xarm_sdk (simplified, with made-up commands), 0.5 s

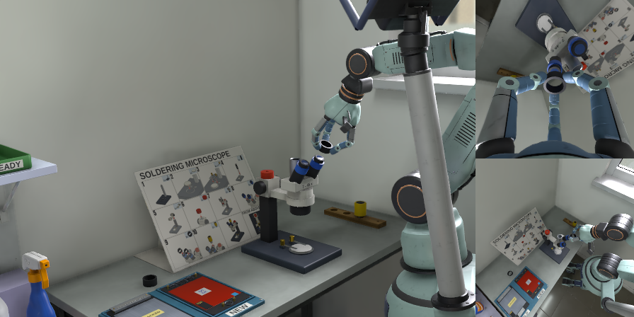R 221 -92 324, 45 -22 -87, 87 -11 48, 31, tips 0 -23 146, 20 12 146, -22 12 146. Base. Camera -147 1405 673, 37 -90 -24, -93 -37 -4
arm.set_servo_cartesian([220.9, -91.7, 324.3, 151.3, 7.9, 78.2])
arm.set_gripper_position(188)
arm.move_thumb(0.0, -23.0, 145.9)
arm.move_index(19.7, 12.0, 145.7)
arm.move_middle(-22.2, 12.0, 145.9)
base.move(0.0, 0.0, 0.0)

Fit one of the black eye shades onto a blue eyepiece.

arm.set_servo_cartesian([225.0, -93.3, 315.3, 150.6, 8.2, 78.1])
arm.set_gripper_position(100)
arm.move_thumb(0.0, -13.2, 141.8)
arm.move_index(7.7, 5.0, 140.7)
arm.move_middle(-8.2, 5.0, 139.0)
base.move(-0.1, 0.1, 0.0)
